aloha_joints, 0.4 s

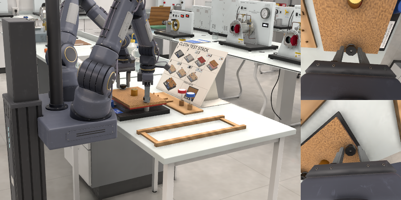R joints -44 42 -16 109 -9 40 67, 382 -7 84, 0 1 -100, -46 -89 -1, 42. L joints 26 25 27 120 -46 46 -57, 382 239 84, 1 0 -100, -100 2 -1, 42. Torso joints 526. Base. Camera -478 -1538 593, 48 83 -28, 87 -49 2
[0.451, 0.442, 0.477, 2.098, -0.802, 0.809, -0.993, 0.38, -0.771, 0.742, -0.278, 1.906, -0.165, 0.700, 1.163, 0.38, 0.526, 0.000, 0.000, 0.000]

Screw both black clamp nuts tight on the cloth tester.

[0.293, 0.416, 0.288, 2.097, -0.705, 0.759, -0.168, 0.38, -0.595, 0.722, -0.049, 1.908, -0.395, 0.737, 0.449, 0.38, 0.526, 0.000, 0.000, 0.000]
